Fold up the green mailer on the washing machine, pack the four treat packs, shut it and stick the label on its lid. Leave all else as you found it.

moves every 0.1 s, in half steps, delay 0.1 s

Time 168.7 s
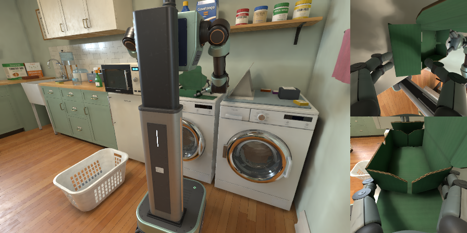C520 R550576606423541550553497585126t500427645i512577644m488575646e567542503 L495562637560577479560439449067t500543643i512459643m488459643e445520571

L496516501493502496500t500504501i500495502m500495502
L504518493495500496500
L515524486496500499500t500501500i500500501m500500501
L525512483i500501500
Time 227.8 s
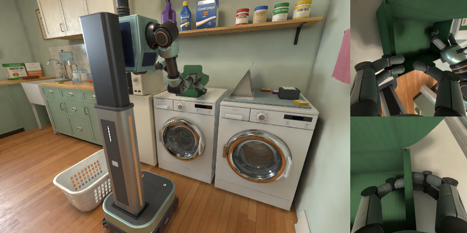C520 R558578616539568563585500447004t500490628i512511630m488512628e501543509 L509562625554581478566443452016t500517630i512484630m488485631e431517575

R494526500502500501500 L498508499
R494516500497498503500 L498498499
R494506498495498503500 L495488496m500480506
R494500498492500506500 L494480498m500484504
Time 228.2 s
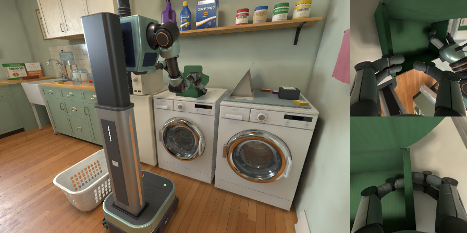C520 R558579616536573558585500448004t500489628i512511630m488511629e502542511 L510561625554581477567442452020t500517630i512484630m488476636e431518575

R496494499489500507500 L496474499m500490502
R506492502492496504500 L497478497m500498500
R513494504497490501500t500512493i500490496m500490496 Lm500513495
R518496504500488500500 Lm500518493
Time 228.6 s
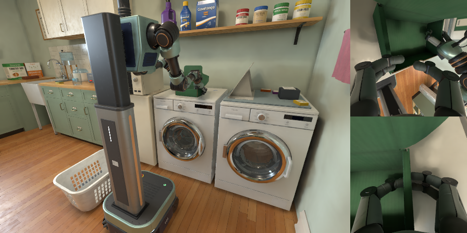C520 R558579617531579553586500450004t500489628i512510629m488510629e505539514 L509557625555581477566442453025t500517630i512484630m488466639e430518575

R518498504502488501500t500510493i500491496m500492496 Lm500516493
R511496504502490501500t500505497i500496498m500497498
R502498501t500500499i500501499m500501499
Rt500498500i500502500m500502500
